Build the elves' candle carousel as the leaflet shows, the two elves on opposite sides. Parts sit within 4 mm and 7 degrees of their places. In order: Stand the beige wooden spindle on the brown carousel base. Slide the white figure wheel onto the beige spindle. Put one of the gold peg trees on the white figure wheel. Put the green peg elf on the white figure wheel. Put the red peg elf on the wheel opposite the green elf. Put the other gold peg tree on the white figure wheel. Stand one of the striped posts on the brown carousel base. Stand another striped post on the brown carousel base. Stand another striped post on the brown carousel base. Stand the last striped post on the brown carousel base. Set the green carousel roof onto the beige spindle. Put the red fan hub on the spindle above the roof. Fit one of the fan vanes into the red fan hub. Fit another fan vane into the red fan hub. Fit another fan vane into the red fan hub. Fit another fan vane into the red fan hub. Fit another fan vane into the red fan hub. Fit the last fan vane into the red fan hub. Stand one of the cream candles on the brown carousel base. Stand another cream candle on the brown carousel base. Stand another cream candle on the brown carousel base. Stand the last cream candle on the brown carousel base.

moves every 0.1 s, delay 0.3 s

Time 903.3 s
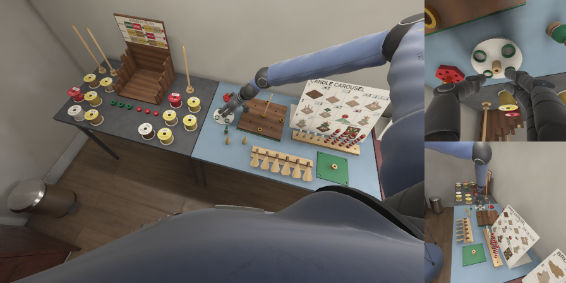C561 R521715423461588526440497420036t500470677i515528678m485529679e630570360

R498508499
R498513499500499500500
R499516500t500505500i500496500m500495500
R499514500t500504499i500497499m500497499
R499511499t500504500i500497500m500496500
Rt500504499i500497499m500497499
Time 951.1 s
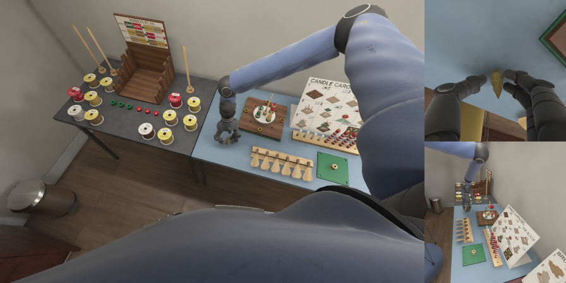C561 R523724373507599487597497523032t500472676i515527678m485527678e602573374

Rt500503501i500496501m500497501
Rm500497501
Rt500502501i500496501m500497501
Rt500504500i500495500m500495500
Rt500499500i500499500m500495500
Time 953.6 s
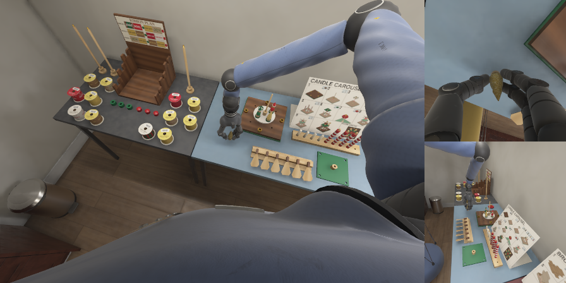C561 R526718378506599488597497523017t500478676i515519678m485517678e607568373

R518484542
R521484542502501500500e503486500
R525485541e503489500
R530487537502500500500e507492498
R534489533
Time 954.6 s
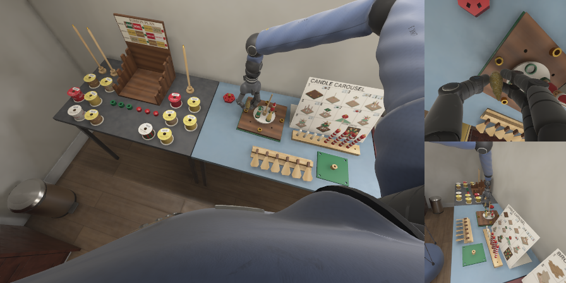C561 R556705423505599491597497522017t500478676i515519678m485517678e616556370

R521509501501500500500
R510505500
hold
hold
hold
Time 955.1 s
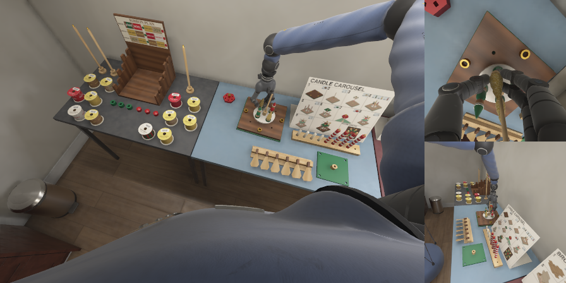C561 R575709428505600492597496522017t500478676i515519678m485518678e624557366

R499501498
R500503499
R500504499
R499503499
hold
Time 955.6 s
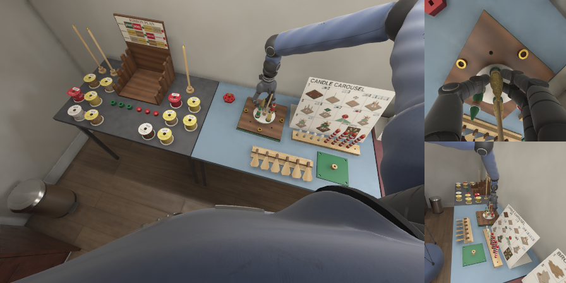C561 R576710428506600493597496522017t500478676i515519678m485518678e624558366

hold
hold
R499501499
R499503499t500505498i500493497m500497499
R500502499t500502499i500498499m500499499
R500500499t500499500i500501500m500501500
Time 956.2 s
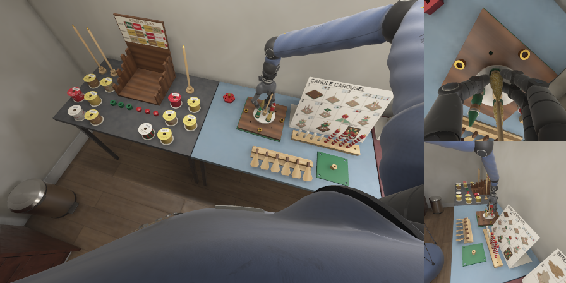C561 R576712428506600493597496522017t500478676i515519678m485518678e624559366

Rt500498500i500502500m500503500
Rt500497500i500504500m500504500
Rt500497500i500504500m500504500
hold
Ri500503500m500504500
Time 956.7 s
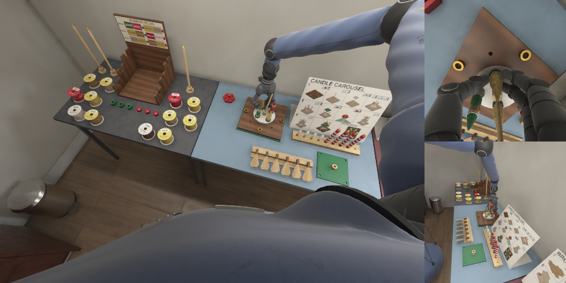C561 R576714428506600493597496522020t500477676i515520678m485518678e623560366

hold
Ri500501500
hold
hold
R499489499
R499480499
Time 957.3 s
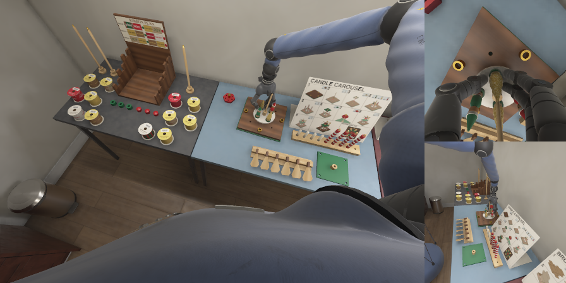C561 R576714428506600493597496522029t500474676i515525678m485525678e623560366

R499474499
R499473498
R499473498e502484499
R500472499
R503470500500502499500
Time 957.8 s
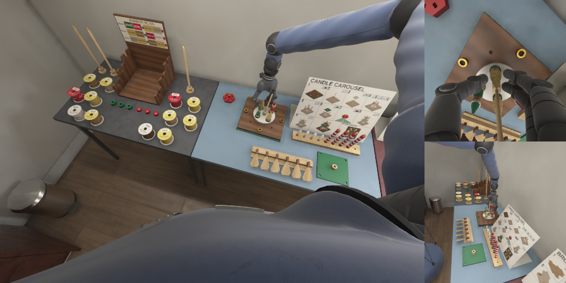C561 R576707428506600493597496522029t500474676i515525678m485525678e626556365

R508467501500504499500i500499499
R522466501500506500500t500503499i500496499m500498500
R535468500500509500500t500499500i500499500m500501500
R544473496501511500500t500503500i500498500m500498500
R548477493501512499500t500500501i500501501m500500501
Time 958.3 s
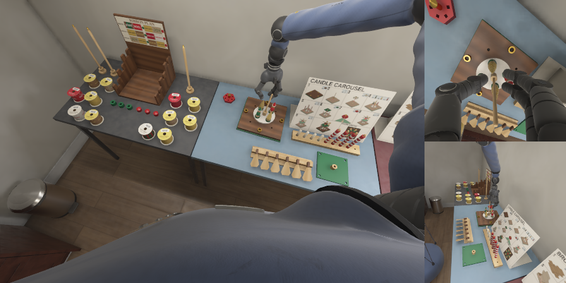C561 R579690429506600493598495518028t500474676i515525678m485525678e630546362

R550482489501513499500i500501500
R548485487500514499500t500499500
R548488484500515499500e527498475
R548489483501516499500m500500499e529499472
R548491480501516499500e529500470
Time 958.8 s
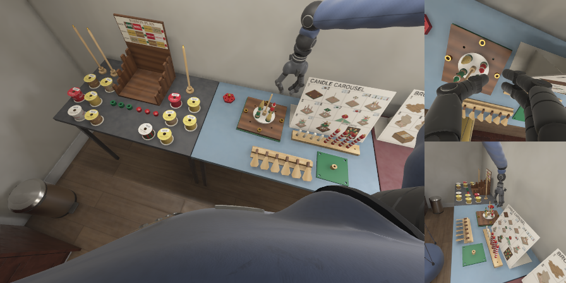C561 R602679426505600494600495499026t500475677i515524678m485524678e647540350

R548492478501517499500
R547494476501517499500
R546493476501517499500
R546496475501517499500
R546497473501518499500
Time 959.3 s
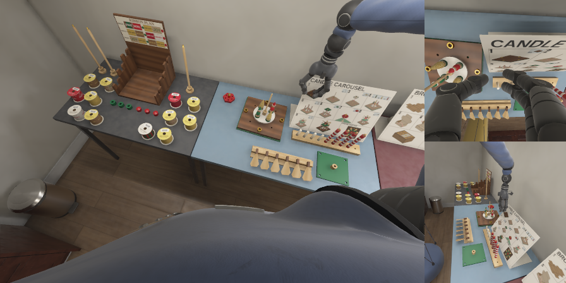C561 R631673415504600494594494465027t500475676i515524678m485524678e664539332

R545497471501518500500
R543498471501517500500e520505465
R543500469501516499500e517505467
R542501467501516499500
R541502465501515499500
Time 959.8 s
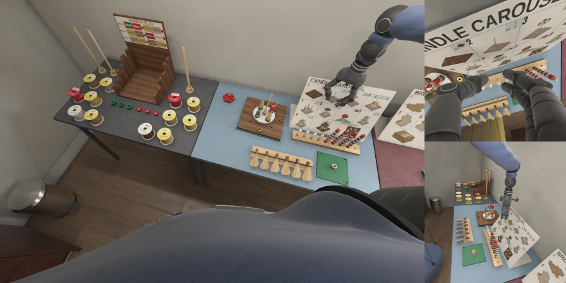C561 R656672401502600496577495436027t500475676i515524678m485524678e678542311

R540503464500514499500
R537505463500513500500
R535507462501513500500
R531512460501511499500
R525516461500510499500
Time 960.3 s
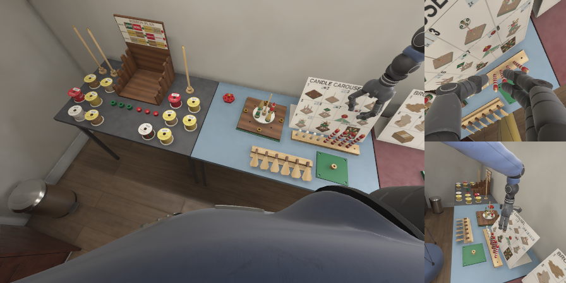C561 R678675384502600496556496417027t500475676i515524678m485524678e688547289

R515518472500507500500
R507517484500504500500
R501510493
R499502497
hold
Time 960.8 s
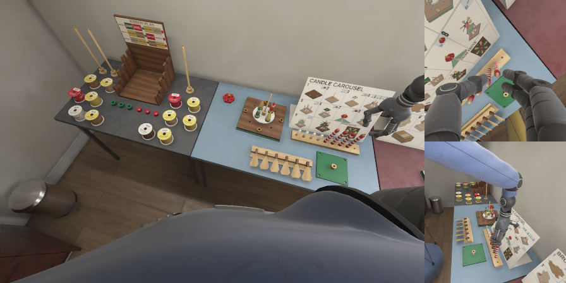C561 R691684366501600497540497408027t500475676i515524678m485524678e693552271

hold
R496504499500501500500
R494511500
R495519500
R496524500t500504500i500496500m500497500
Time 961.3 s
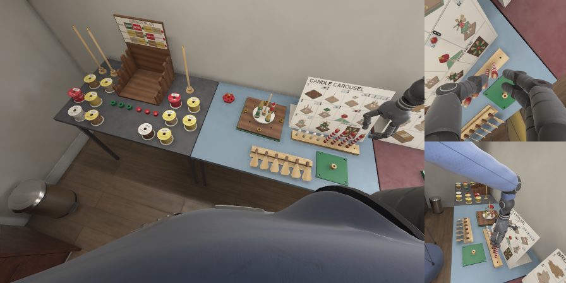C561 R692686365501600497539497408027t500475676i515524678m485524678e693552270

R497521499501500500500i500495500m500496500
R499514499i500496500
R500506498m500499500
Rt500505499i500497499m500497499
Rt500501500i500499500m500499500
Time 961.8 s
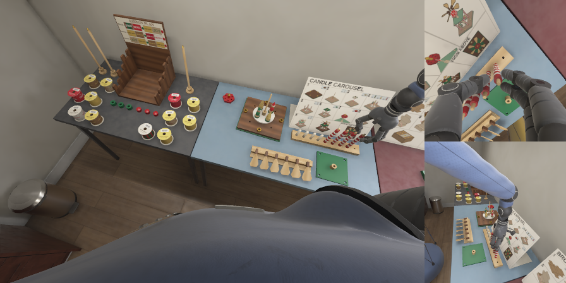C561 R690697365501600497539496408021t500478676i515521678m485522678e692552275

Rt500503499i500497499m500498499
Rt500503501i500496501m500497501
hold
Rt500503501i500496501m500497501
Rt500505500i500495500m500495500
Rt500505500i500494500m500495500
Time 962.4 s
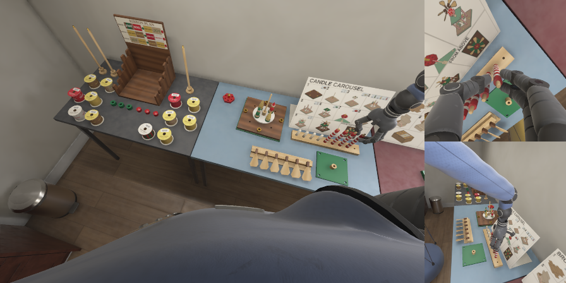C561 R690698365501600497539497408015t500481676i515518677m485519677e692553276

Rt500501500i500494500m500498500
Ri500493499m500500499
Rt500504498i500497498m500497498
Rt500509497i500497498m500495498
hold
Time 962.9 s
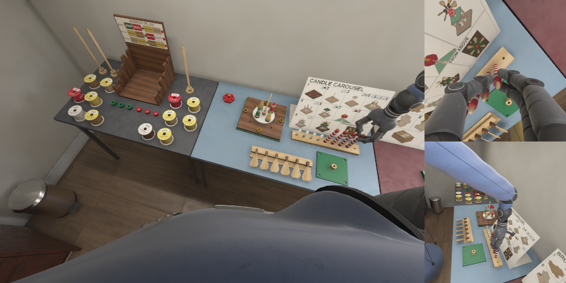C561 R690698365501600497539497408006t500485677i515512679m485515679e692553276

R499493498t500507497
R499488498i500496498m500494498
R499487499
R499487499
R498491500
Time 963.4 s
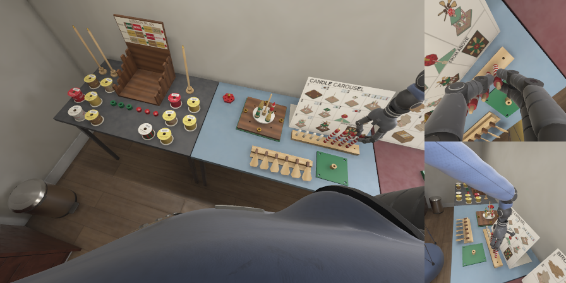C561 R690698365501600497539497408004t500487677i515511679m485516678e692552275

R498496500m500493498
Rt500507497
hold
R499497499
R498489504i500496498
